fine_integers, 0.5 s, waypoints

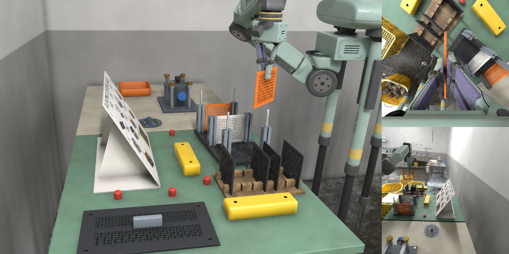R 517 315 326, 0 0 -100, 76 -65 0, 3. Base. Camera 773 1360 549, -4 -93 -35, -100 3 2
51728,31464,32634,-28501,-13164,55,304,0,0,0

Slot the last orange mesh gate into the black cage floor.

54578,27368,32842,-30745,-6670,29,1,1,-3,0
